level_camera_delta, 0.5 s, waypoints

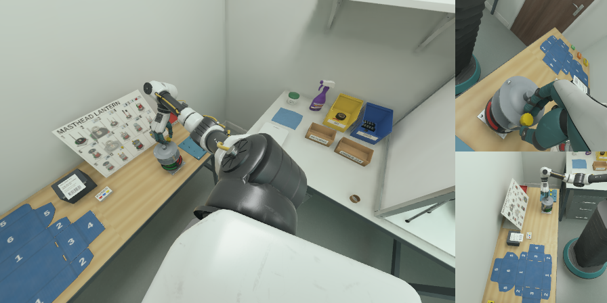R -299 579 498, 0 100 0, -45 0 -89, 23, tips 15 28 124, 24 66 126, 6 66 126, -10 40 66, -22 39 60. Base. Head -69 54. Camera 1553, 0 81 59, 100 0 0

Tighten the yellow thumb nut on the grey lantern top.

R501500501500500500499t500499500i500500500m500500500r500500500l500500500 B500500500 E500500
